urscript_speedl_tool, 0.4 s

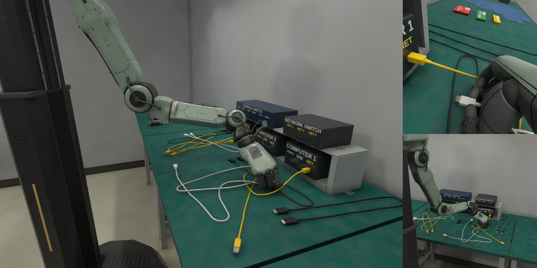R 241 414 703, 35 93 10, 20 3 -98, 0, tips 21 43 128, 24 71 130, 8 52 80, -13 49 71. Base. Camera 1211, -1 30 95, 100 2 0

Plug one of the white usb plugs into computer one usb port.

speedl(in_tool([0.012, -0.003, -0.031, 0.00, 0.00, 0.00]), a=5)
rq_move(255)
set_thumb([-0.003, -0.017, 0.013])
set_index([-0.003, 0.015, 0.014])
set_middle([0.000, 0.004, -0.007])
set_ring([0.000, 0.004, -0.006])
set_base([0.000, 0.000, 0.000])
